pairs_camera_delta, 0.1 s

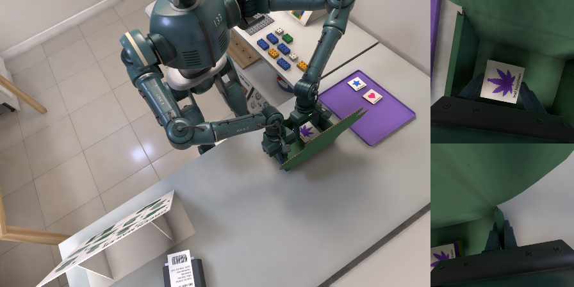R 258 62 953, 35 71 61, -85 52 -12, 9. L 363 -54 1003, 28 62 74, -85 52 -12, 75. Base. Camera 1765, -14 -43 -89

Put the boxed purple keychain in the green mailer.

R: position x=+1 y=+4 z=+9 rotation rx=+0.4 ry=-0.1 rz=+0.1 grip=-5 | L: position x=+1 y=+1 z=+0 rotation rx=+0.1 ry=-0.1 rz=+0.0 grip=-10 | base forward=+0 left=+0 turn_left=+0.0
